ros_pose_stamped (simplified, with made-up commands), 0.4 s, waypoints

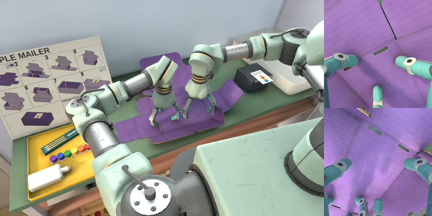R 485 -53 40, 0 0 -100, -100 -9 0, 100, tips 0 -58 146, 50 29 146, -50 29 146. L 494 77 12, 1 0 -100, 100 10 1, 68, tips 0 41 141, 39 -22 141, -35 -21 141. Base. Camera -54 230 665, 67 -18 -73, -26 -97 0
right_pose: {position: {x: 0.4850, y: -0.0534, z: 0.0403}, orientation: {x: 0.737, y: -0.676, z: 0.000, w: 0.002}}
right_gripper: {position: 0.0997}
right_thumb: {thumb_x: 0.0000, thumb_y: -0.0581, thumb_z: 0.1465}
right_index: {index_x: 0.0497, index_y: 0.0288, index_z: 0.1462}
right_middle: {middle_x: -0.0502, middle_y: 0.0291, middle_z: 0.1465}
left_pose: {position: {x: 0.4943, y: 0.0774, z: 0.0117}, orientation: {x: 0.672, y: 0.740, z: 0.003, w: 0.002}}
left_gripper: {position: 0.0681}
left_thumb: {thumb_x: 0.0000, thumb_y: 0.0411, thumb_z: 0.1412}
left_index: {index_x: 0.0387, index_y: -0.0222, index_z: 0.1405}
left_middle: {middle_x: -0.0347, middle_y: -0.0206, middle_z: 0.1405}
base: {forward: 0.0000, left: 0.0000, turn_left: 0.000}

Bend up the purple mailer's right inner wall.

right_pose: {position: {x: 0.4856, y: -0.0529, z: 0.0024}, orientation: {x: 0.737, y: -0.676, z: 0.000, w: 0.000}}
right_gripper: {position: 0.1001}
right_thumb: {thumb_x: 0.0000, thumb_y: -0.0575, thumb_z: 0.1469}
right_index: {index_x: 0.0500, index_y: 0.0289, index_z: 0.1462}
right_middle: {middle_x: -0.0506, middle_y: 0.0295, middle_z: 0.1464}
left_pose: {position: {x: 0.4928, y: 0.0793, z: -0.0015}, orientation: {x: 0.672, y: 0.740, z: 0.001, w: -0.001}}
left_gripper: {position: 0.0534}
left_thumb: {thumb_x: 0.0000, thumb_y: 0.0387, thumb_z: 0.1414}
left_index: {index_x: 0.0329, index_y: -0.0194, index_z: 0.1411}
left_middle: {middle_x: -0.0328, middle_y: -0.0195, middle_z: 0.1409}
